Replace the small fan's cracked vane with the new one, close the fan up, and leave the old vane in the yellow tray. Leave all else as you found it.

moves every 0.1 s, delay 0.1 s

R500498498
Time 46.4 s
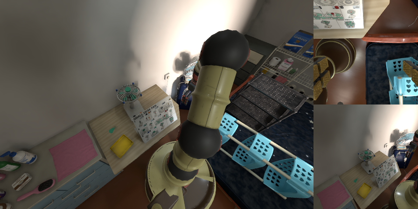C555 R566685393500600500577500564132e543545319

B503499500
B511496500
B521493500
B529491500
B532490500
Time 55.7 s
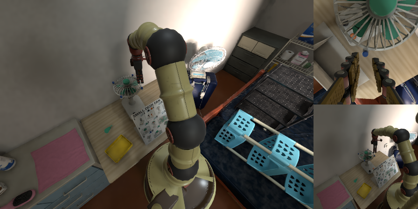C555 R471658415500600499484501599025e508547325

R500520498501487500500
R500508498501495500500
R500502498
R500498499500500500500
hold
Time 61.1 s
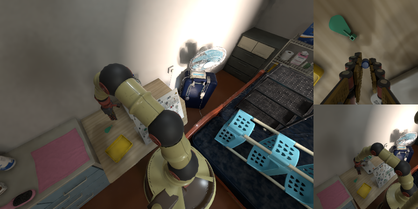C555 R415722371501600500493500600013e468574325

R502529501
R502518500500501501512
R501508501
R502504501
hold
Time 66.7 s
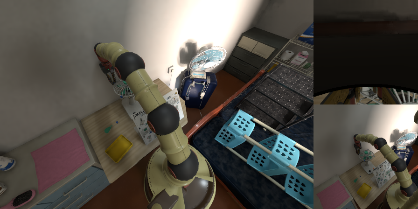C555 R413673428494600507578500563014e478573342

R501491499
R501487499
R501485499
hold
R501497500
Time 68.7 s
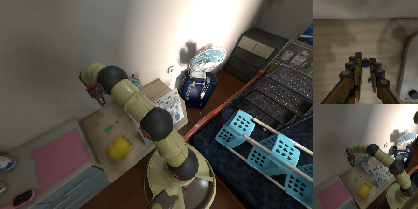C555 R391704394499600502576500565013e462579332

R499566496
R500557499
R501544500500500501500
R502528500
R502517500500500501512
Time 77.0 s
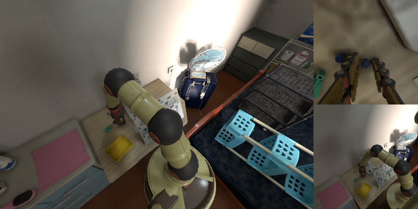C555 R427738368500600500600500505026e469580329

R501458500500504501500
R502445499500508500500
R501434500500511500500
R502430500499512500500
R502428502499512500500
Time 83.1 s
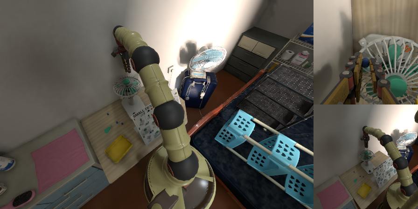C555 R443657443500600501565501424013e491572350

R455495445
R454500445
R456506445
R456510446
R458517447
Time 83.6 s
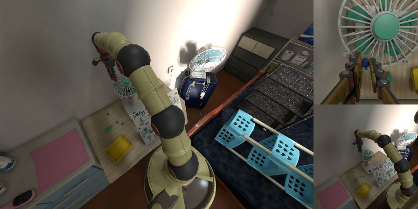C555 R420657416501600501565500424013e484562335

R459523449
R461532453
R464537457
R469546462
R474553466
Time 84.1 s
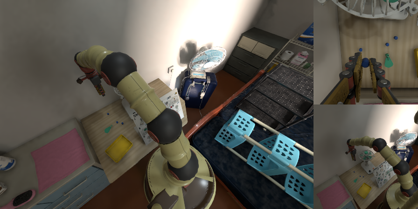C555 R400673392501600500565500424013e474563326

R479559473
R483563479
R489566486
R493568491
R497568495
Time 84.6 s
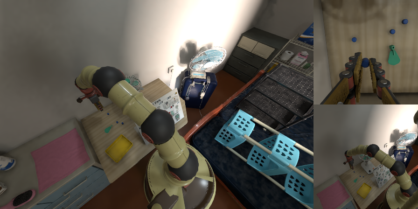C555 R391704381501600500565499424013e462576326

R500566498
R502557500
R501545501
R502530502
R502518501501500501512
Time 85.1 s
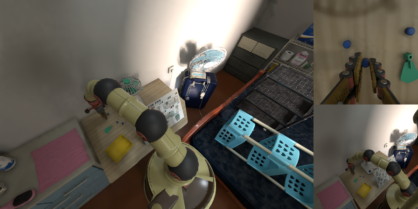C555 R390734379501600500565499424013e454593331

R502508501
R502504500
hold
R501500500
hold
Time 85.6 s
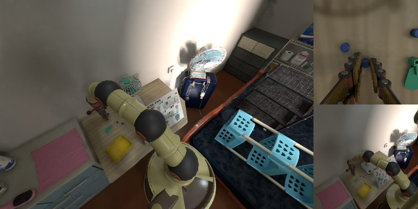C555 R390738380500600500565500424019e453597332

hold
hold
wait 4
R502498501
R503498502
hold
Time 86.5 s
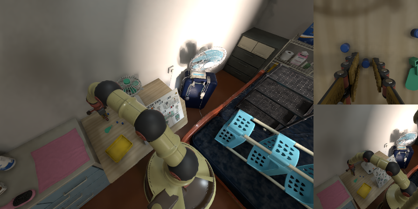C555 R390738380500600500565500424026e453597332

hold
R501498499
R501497499500500500540
R501490499
R501479500500499500500
R501460500500497500500
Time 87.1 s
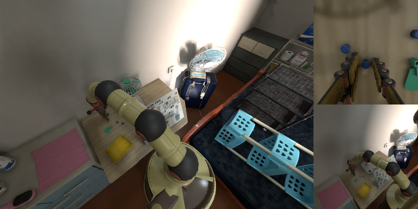C555 R390737380500600500565500424026e453597332

R502444500500494500500
R502432500500491500500
R504428500499489500500
R506426503499489500500
R510426506499490499500
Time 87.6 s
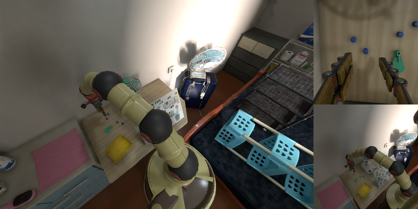C555 R390710380499600501573501432056e460580327

R515428510500490499500
R519429514500489499500
R527433519499489499500
R533437524499490499500
R541447531499490500500
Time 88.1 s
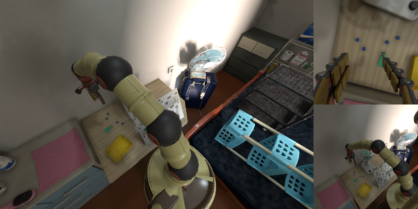C555 R398675386499600501585501447066e472562323

R546455536500489500500
R553467540500489499500
R556476542500490499500
R557486543500490499500
R556493543500490499500
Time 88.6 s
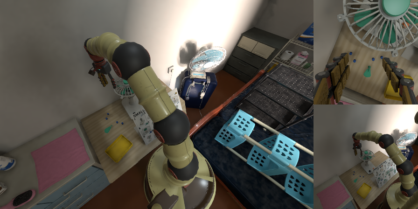C555 R420655404499600500593501463066e486555326

R549500537500491499500
R539503529500493499500
R524507517501496499500
R512509507
R503507500
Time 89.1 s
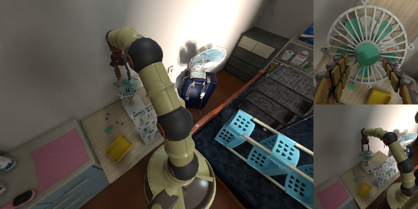C555 R441656421499600499597500476066e493556333

hold
R500499499
hold
hold
R501503499
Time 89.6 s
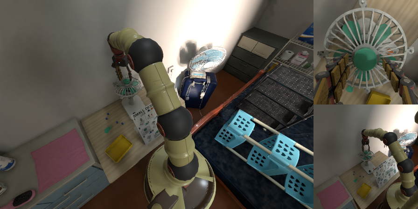C555 R442658422500600500597500476066e494557334

R501508499500499500500
R501512499
R501511500500500500473
R501507499
R501504499
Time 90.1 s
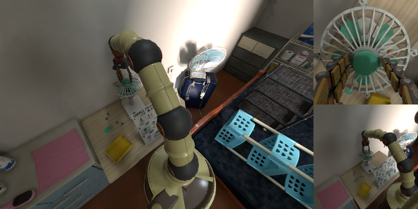C555 R443663422500600500597500477066e493558335

hold
hold
hold
hold
hold
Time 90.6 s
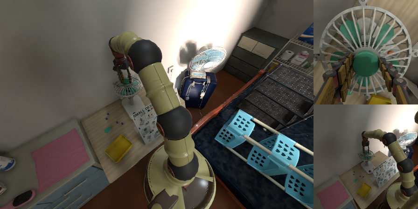C555 R442664422500600500597500477050e493558335

R501496499
R501493499
R501489499
R501486499
R501484499
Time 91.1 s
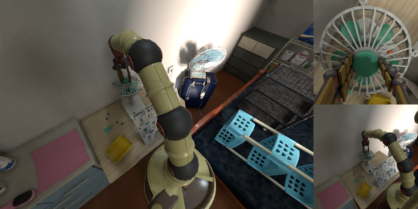C555 R443662422500600500597500477049e493558335

R501488499
hold
hold
hold
hold
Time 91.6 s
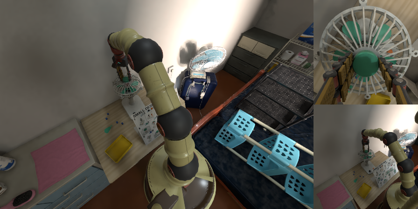C555 R442658422500600500597500477049e494557334

hold
R500498498
hold
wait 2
R502488499
R504478500
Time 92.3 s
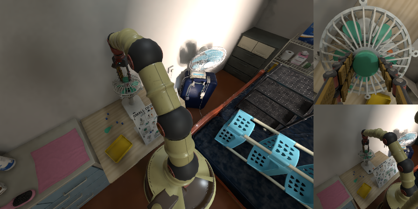C555 R442659421500600500597500477049e493557334

R514473505
R528478512
R544486522
R556493528
R562498531
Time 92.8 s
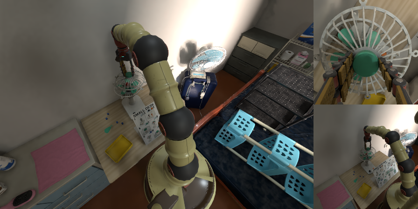C555 R452649427500600500597500477049e499554335

R563499531
R562503530
R561509529
R556521527
R550534525
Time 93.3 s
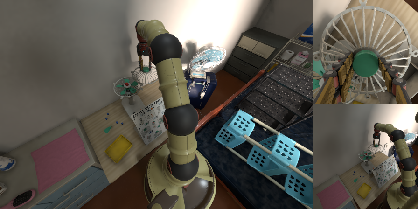C555 R483651442500600499597500477049e510558343

R537549518
R524559512
R511565505
R503567501
R499569498
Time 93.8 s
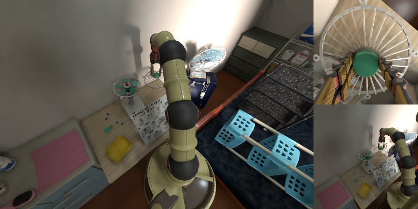C555 R500677451500600499597500477049e516569354

R498568498
R498568498
R498565498
R498556497
R498543498
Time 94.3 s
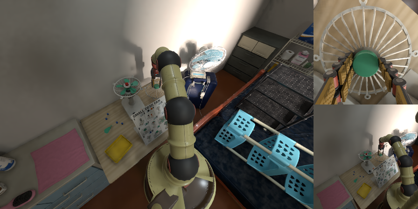C555 R501712451500600499597499477049e515585363

R498528498
R499517498501500501512
R499508498
R499504498
hold
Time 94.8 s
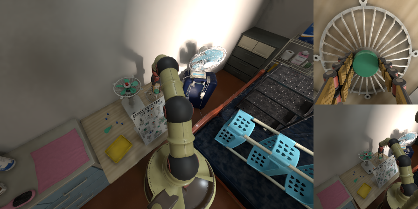C555 R500727451499600500597500477051e514594367

hold
R500498499
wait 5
R499498498
hold
hold
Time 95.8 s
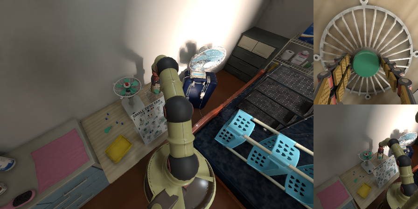C555 R500727451499600500597501477062e514594367

hold
R500488499500500500477
R500475498500499500500
R499457498500495500500
R498445496500490500500
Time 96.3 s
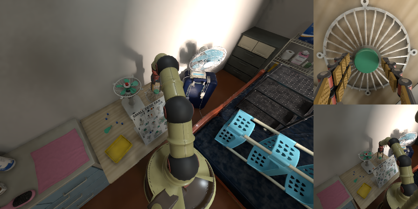C555 R500722451499600500597501478062e514591366

R494434496500487499500
R490430493500486499500
R484430491499486500500
R479432488499486500500
R471436484499486500500
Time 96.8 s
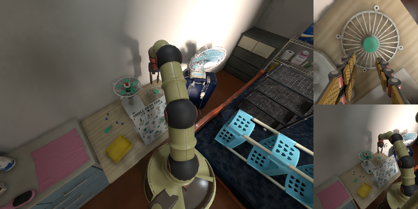C555 R495689449500600501600500501039e514574356

R463442479499485500500
R455450475499485500500
R448460471499486500500
R442471469499486500500
R439480467500485500500
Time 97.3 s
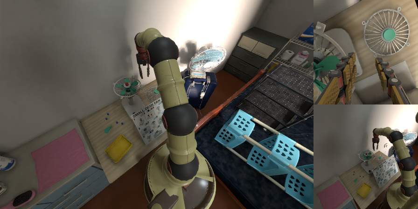C555 R474665438500600500597500525039e507560344

R439489467500486500500
R441496468499486500500
R451500473499488501500
R463503480500491501500
R480506488500495501500
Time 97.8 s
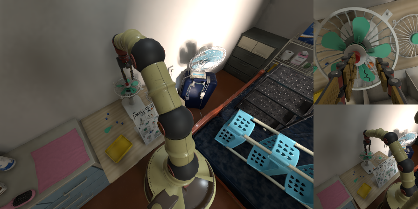C555 R446662423501600500588499547039e496558336

R492508494
R500507498
R501502500
hold
hold
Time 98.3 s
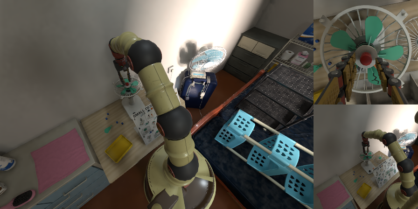C555 R442665421500600500587500550039e493558335

hold
hold
R501499499
R502499499
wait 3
R501503500
R500509500
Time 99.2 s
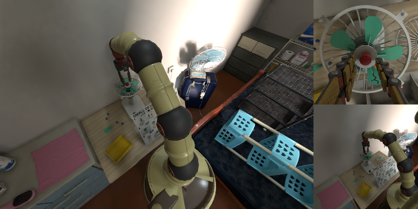C555 R442665421500600500587500550039e493558335

R500512500
R500511499500500500474
R501507499
R501504498
R501500499
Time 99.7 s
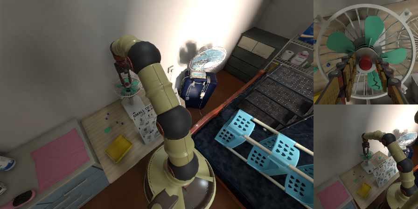C555 R442670422500600500587500550039e492560337

hold
hold
hold
R501497499
R501496499
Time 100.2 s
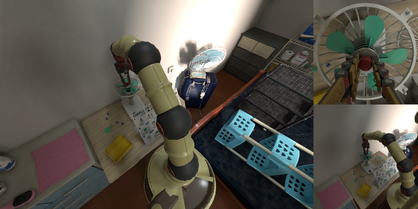C555 R442671422500600500587500550024e492561337

R501493499
R501490499
R501486499
R501488499
R501492499
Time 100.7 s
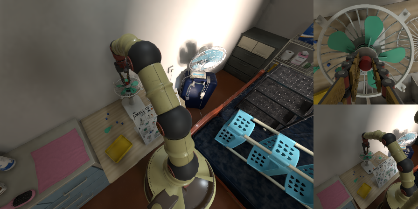C555 R442668422500600500587500550024e492559336

hold
hold
R496494497
R489490494
R473490488
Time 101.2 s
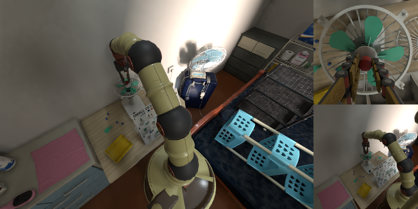C555 R442666421500600500587500550024e492559335

R459494481
R446500476
R440505474
R441516474
R446528476
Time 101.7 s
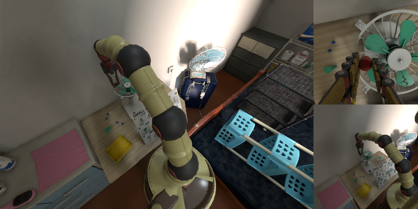C555 R420665413501600500587499550024e482562333

R457543480
R468554486
R480563491
R489566495
R496568498
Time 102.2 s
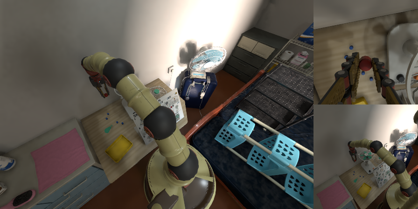C555 R400688404501600500587499550024e468575335

R500569499
R502568500
R503565500
R503556501
R502544501
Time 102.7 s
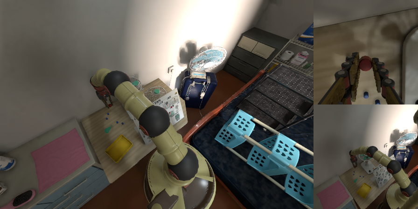C555 R398722403501600500587500550024e461594341

R503528500
R503517500501500501512
R502507500
R502504500
R501501500
